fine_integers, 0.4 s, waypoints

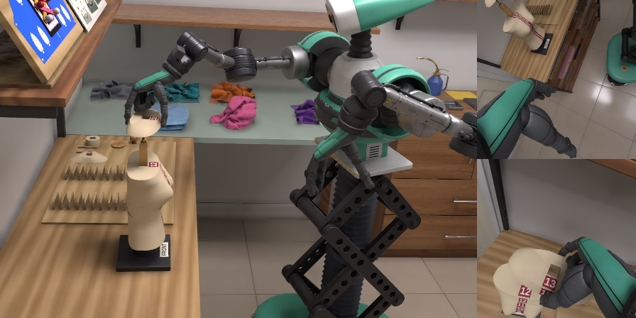R 666 64 368, 13 32 -94, 92 -39 0, 51, tips 15 2 125, 15 91 126, 6 45 63, -10 43 56, -22 41 51. L 338 494 362, -23 27 -93, -60 72 36, 96, tips 15 12 123, 21 -106 124, 4 -106 125, -13 -107 122, -28 -104 102. Base. Camera 950 1456 910, -33 -85 -41, -94 34 6
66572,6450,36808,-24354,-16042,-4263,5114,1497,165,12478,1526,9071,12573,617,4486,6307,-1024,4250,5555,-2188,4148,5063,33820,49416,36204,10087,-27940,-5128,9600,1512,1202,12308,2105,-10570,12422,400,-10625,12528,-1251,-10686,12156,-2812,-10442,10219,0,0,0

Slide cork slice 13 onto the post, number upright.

67801,10870,37023,-22751,-17879,-4119,3600,1574,1939,12482,1610,7513,12621,619,4491,6304,-1052,4240,5560,-2144,4147,5062,33824,49425,36212,10089,-27940,-5113,9600,1512,1202,12308,2105,-10570,12422,400,-10625,12528,-1251,-10686,12156,-2812,-10441,10219,1,1,-1
